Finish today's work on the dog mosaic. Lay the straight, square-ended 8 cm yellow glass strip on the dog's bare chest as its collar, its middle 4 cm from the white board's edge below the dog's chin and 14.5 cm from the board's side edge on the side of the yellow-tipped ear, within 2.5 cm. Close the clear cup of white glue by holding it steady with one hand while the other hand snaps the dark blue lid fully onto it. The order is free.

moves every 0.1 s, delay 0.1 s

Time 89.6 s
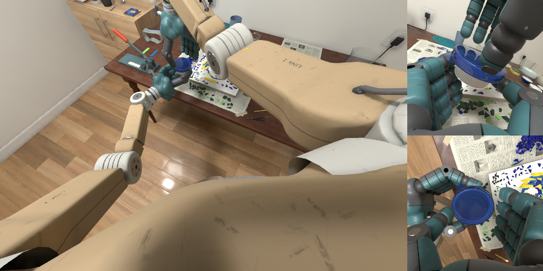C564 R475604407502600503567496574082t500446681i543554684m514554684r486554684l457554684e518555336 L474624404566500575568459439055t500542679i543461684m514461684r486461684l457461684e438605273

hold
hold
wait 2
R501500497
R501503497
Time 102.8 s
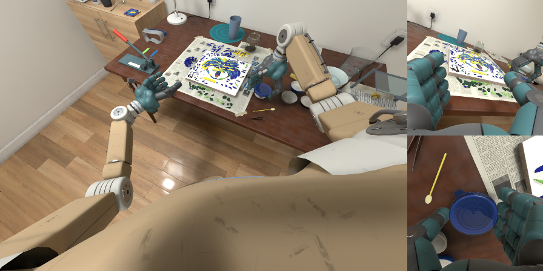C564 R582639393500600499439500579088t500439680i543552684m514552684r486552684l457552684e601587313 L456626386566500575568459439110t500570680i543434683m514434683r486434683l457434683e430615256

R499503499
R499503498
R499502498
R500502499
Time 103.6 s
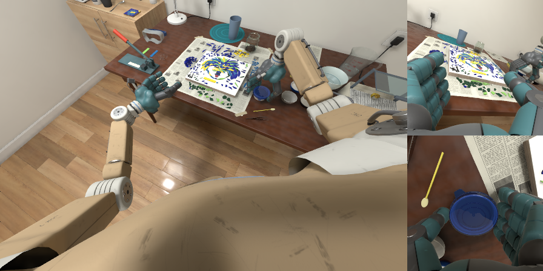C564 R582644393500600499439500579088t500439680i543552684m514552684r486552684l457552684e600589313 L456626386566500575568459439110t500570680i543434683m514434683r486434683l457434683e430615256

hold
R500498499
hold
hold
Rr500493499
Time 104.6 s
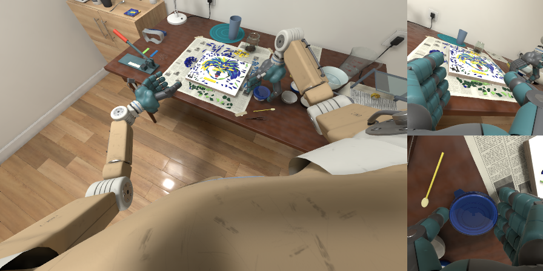C564 R582644393500600499439500579091t500437680i543554684m514554684r486554684l457554684e600589312 L456626386566500575568459439110t500570680i543434683m514434683r486434683l457434683e430615256

Rt500497500i500504500m500504500r500504500l500504500
Rt500491500i500511500m500511500r500513500l500511500
Rt500489500i500513500m500513500r500514500l500513500
Rt500493500
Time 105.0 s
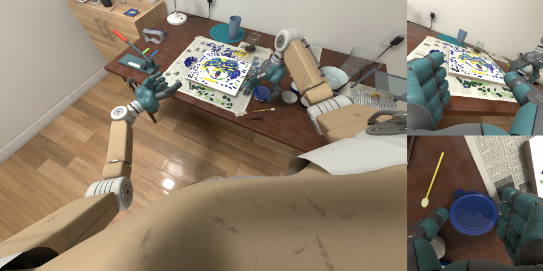C564 R582644393500600499439500579103t500432680i543561684m514561684r486561684l457561684e600589312 L456626386566500575568459439110t500570680i543434683m514434683r486434683l457434683e430615256

Rt500497500
hold
hold
Ri500501500m500501500r500501500l500501500
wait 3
R500496499
R500492499
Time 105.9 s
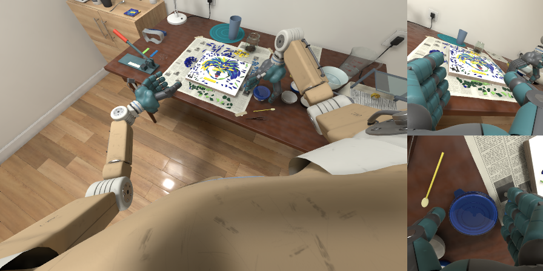C564 R582644393500600499439500579115t500428680i543568684m514568684r486568684l457568684e600589312 L456626386566500575568459439110t500570680i543434683m514434683r486434683l457434683e430615256

R500486499
R500480499
R500474503
R501470509
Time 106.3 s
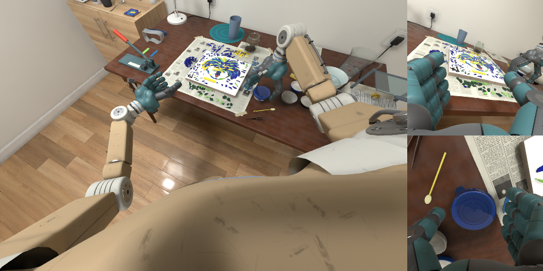C564 R583639393500600499439500579115t500428680i543569684m514569684r486569684l457569684e601587313 L456626386566500575568459439110t500570680i543434683m514434683r486434683l457434683e430615256

R502466515
R502463518
R503462520
R503463519
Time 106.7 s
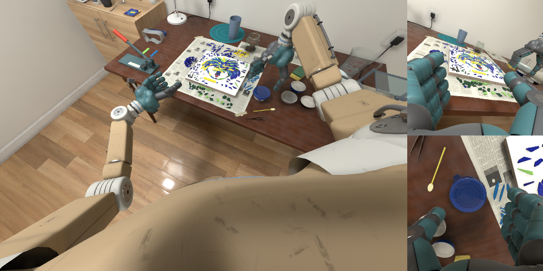C564 R583625399499600499439500579115t500428680i543569684m514569684r486569684l457569684e600579321 L456626386566500575568459440110t500570680i543434683m514434683r486434683l457434683e430615256

R502469515
R501476510
R501486505
hold
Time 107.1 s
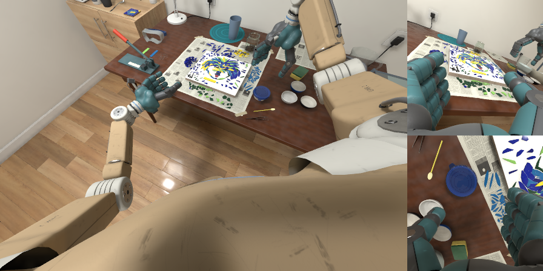C564 R585612407499600499439500579115t500428680i543569684m514569684r486569684l457569684e596570328 L456626385566500575568459440110t500570680i543434683m514434683r486434683l457434683e430615255

R500498499
hold
hold
hold
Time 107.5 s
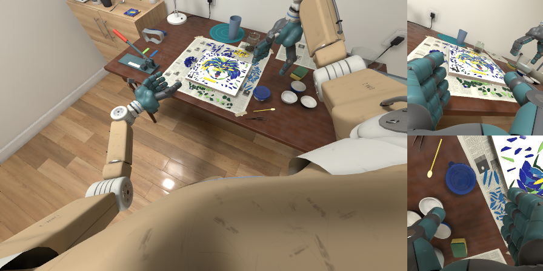C564 R585611408500600499439500579115t500428680i543569684m514569684r486569684l457569684e596570329 L456626385566500575568459439110t500570680i543434683m514434683r486434683l457434683e430615255

hold
hold
hold
hold
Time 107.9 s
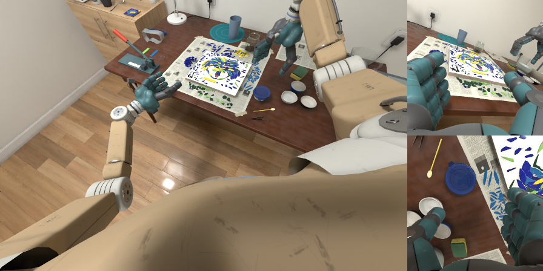C564 R585611408500600499439500579115t500428680i543569684m514569684r486569684l457569684e596570329 L456626385566500575568459439110t500570680i543434683m514434683r486434683l457434683e430615255

done
